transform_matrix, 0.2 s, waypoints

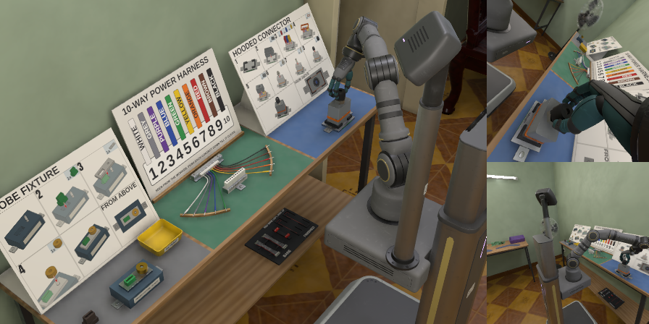R 400 -227 119, 0 0 -100, 19 98 0, 33, tips 13 16 105, 18 62 106, 3 62 106. Base. Camera -548 1381 1372, 50 -58 -64, -77 -63 -2
matrix: -0.982 0.189 -0.003 0.400 0.189 0.982 -0.003 -0.227 0.002 -0.004 -1.000 0.119; gripper: 0.033; thumb: 0.013 0.016 0.105; index: 0.018 0.062 0.106; middle: 0.003 0.062 0.106
base: 0.000 0.000 0.000

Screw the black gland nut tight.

matrix: -0.615 0.788 -0.005 0.401 0.788 0.615 -0.001 -0.226 0.002 -0.005 -1.000 0.119; gripper: 0.012; thumb: 0.014 0.033 0.102; index: 0.017 0.050 0.104; middle: 0.003 0.056 0.104
base: 0.000 -0.001 0.000
